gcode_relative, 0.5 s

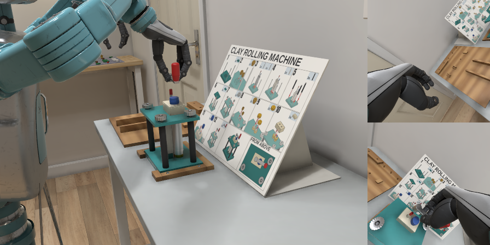R 493 -259 227, 1 1 -100, 100 0 1, 6, tips 16 35 124, 21 57 126, 5 56 126. L 447 301 264, 0 0 -100, -97 26 0, 27, tips 15 -26 124, 24 -68 125, 7 -68 125. Base. Camera 226 -1162 393, 29 91 -29, 94 -32 -8

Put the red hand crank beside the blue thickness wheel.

T1 G91 G1 X-0.6 Y-1.9 Z-2.4 A0.0 B0.0 C0.0 S0.0
T2 G91 G1 X0.0 Y0.0 Z0.0 A0.0 B0.0 C0.0 S27.8
